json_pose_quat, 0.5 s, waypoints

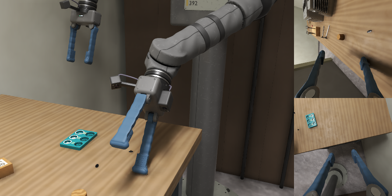R 541 -290 154, 34 1 -94, 3 -100 0, 60. L 873 123 64, 77 9 -63, -63 -7 -77, 124. Camera 1295 392 365, -82 -46 -34, -48 87 0
{"right": {"position": [0.541, -0.290, 0.154], "rotation": [0.003, -0.985, -0.016, -0.174], "gripper": 0.060}, "left": {"position": [0.873, 0.123, 0.064], "rotation": [0.321, -0.675, 0.600, -0.285], "gripper": 0.124}}

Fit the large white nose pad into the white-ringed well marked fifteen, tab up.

{"left": {"position": [0.847, 0.119, 0.065], "rotation": [0.320, -0.675, 0.600, -0.285]}}
